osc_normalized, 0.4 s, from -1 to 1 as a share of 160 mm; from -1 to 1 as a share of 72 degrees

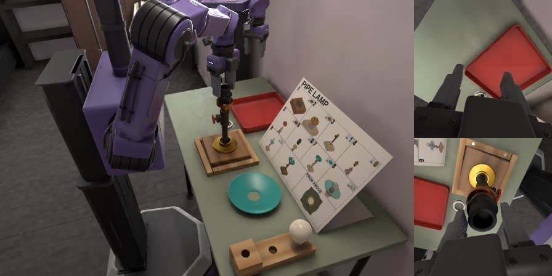R 338 35 1047, 0 0 -100, -81 -59 0, 53. L 529 390 992, 0 0 -100, 69 -73 0, 59. Base. Camera 210 -781 1545, 6 76 -65, 99 -12 -5

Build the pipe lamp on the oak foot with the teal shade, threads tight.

[0.002, 0.000, 0.001, 0.001, 0.002, 0.695, -0.13, 0.000, 0.000, 0.000, 0.000, 0.000, 0.000, -0.25, 0.000, 0.000, 0.000]
